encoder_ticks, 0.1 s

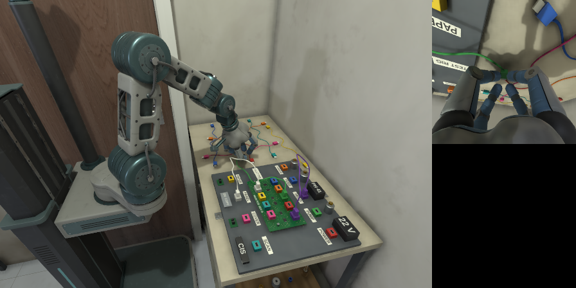R joints 48 -81 9 127 3 20 -40, 523 81 39, 37 18 -91, 27 92 29, 20, tips 0 -21 156, 21 0 156, 0 18 155, -19 0 156. Torso joints 544. Base. Camera 295 -598 562, 14 82 -56, 98 -20 -5
2599,1126,2151,3494,2083,2272,1595,20,0,-21,156,21,0,156,0,18,155,-19,0,156,544,0,0,2048

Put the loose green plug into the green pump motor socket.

2597,1127,2144,3490,2083,2284,1594,19,0,-20,156,19,0,155,0,18,155,-18,0,156,544,0,0,2048
